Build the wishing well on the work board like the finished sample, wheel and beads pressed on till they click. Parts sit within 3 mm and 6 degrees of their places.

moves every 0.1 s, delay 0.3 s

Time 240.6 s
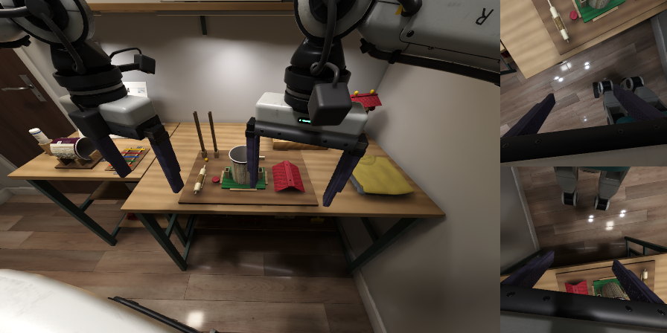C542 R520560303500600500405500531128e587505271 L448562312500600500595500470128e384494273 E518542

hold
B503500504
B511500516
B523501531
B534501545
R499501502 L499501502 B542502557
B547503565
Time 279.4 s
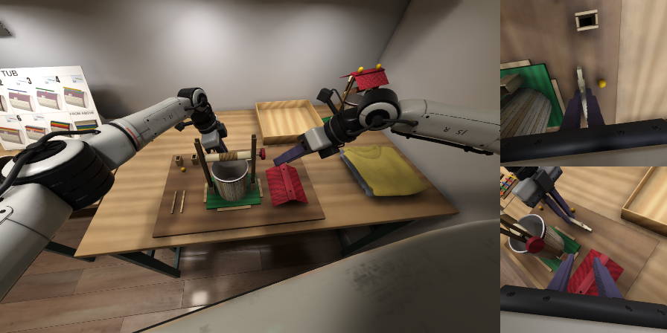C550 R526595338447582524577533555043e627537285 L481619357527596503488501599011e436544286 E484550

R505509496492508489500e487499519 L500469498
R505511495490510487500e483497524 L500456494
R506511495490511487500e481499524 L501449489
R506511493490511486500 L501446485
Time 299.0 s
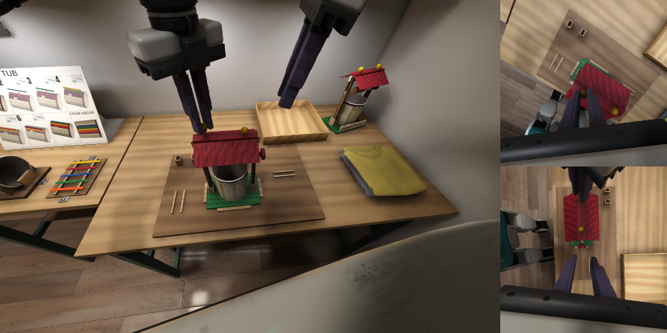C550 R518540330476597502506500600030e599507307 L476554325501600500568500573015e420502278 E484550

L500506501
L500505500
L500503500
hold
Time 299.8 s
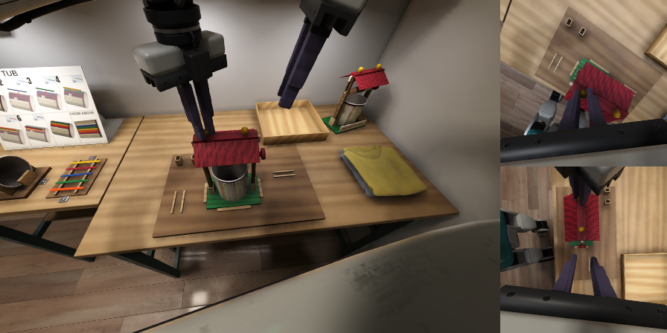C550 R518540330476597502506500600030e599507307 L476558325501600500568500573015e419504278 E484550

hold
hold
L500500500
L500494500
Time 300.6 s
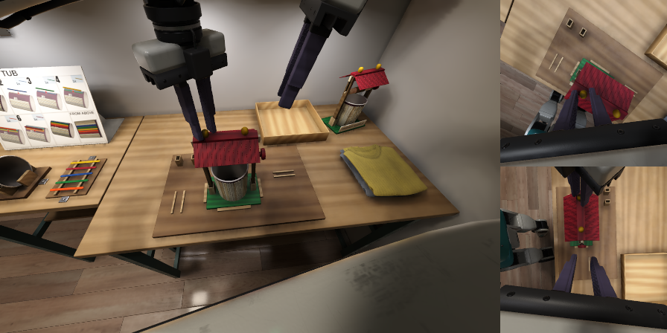C550 R518540330476597501506500600030e599507307 L476556325500600500568500573025e420504278 E484550

hold
hold
hold
L500503500
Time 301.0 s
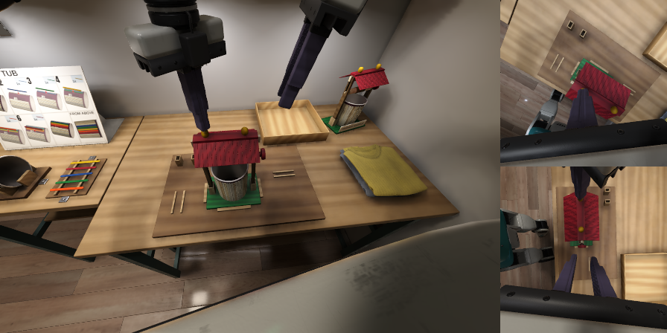C550 R518540330476597502506500600030e599507307 L476553325500600500568500573000e421502278 E484550

L500506500
L500510500
L500512501
L500514501
L499513501499500500500
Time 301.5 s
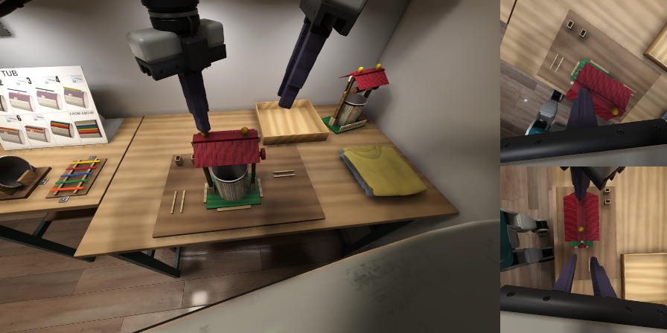C550 R518540330476597502506500600030e599507307 L476554325500600500568500573000e420503278 E484550

L499507501
L499497501
L499493501
L500493500
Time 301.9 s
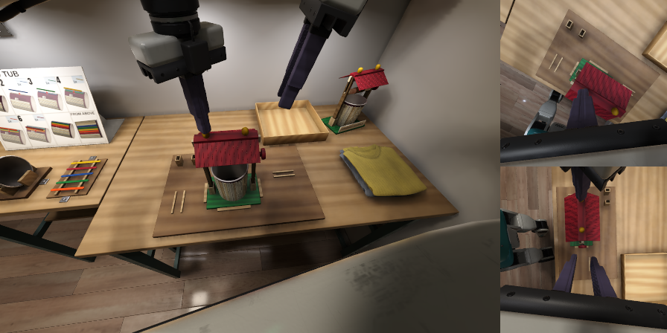C550 R518540330476597502506500600030e599507307 L476555326500600500568499573000e420503278 E484550

hold
hold
hold
L489493491500500500540
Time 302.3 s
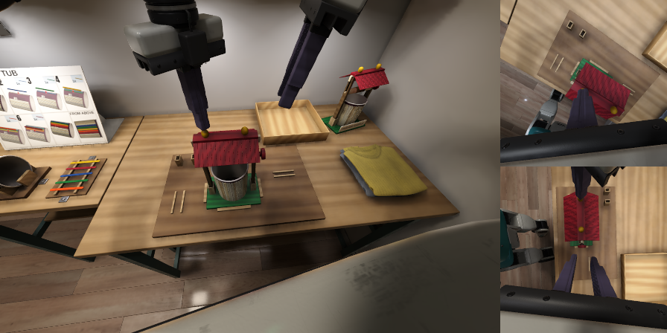C550 R518540330476597502506500600030e599507307 L476553326500600500568500573000e421502278 E484550

L477484482500500500540e476489485
L467478475500500500540e469480475
L464476472500500500540e468481472
L470479475499500500540e474485475
L478485482499500500540e484486480
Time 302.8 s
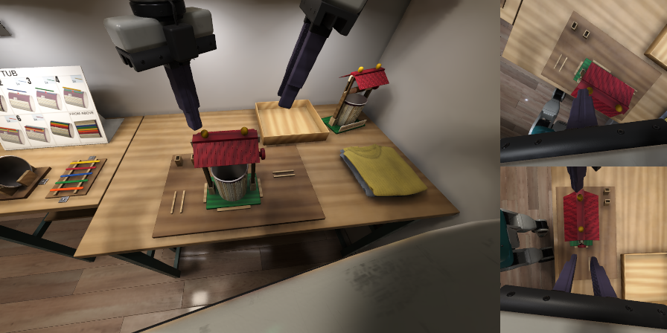C550 R518540330476597501506500600030e599507307 L471549322500600500568500573000e416500274 E484550

L489493491499500500520e493491488
L497498497
hold
hold
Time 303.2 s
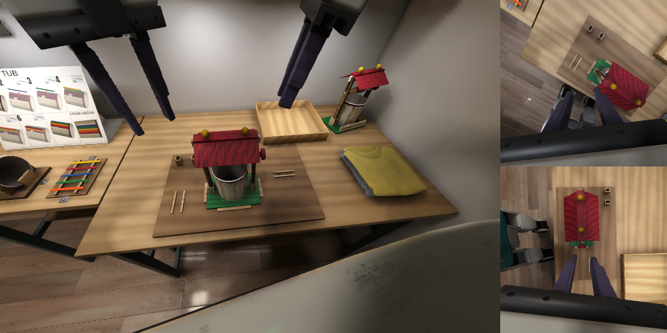C550 R518540330476597502506500600030e599507307 L458541312500600500568500573055e404493263 E484550

L500500500
hold
hold
hold
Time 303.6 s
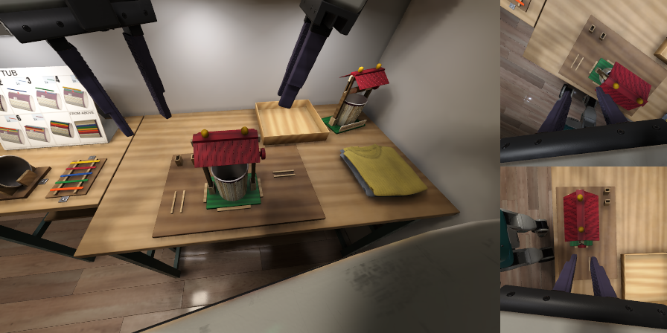C550 R518540330476597501506500600030e599506307 L457540311500600500568500573056e404492262 E484550

hold
hold
hold
hold
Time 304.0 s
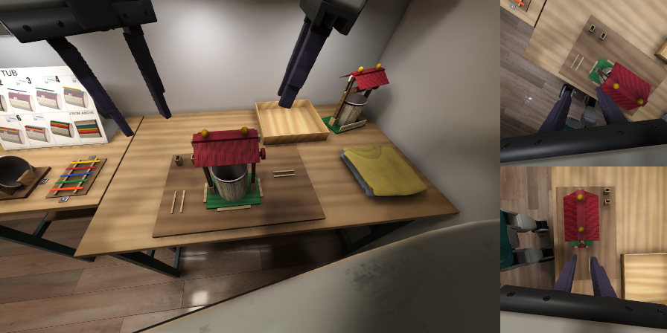C550 R518540330476597502506500600030e599506307 L457540311500600500568500573056e404492262 E484550

hold
hold
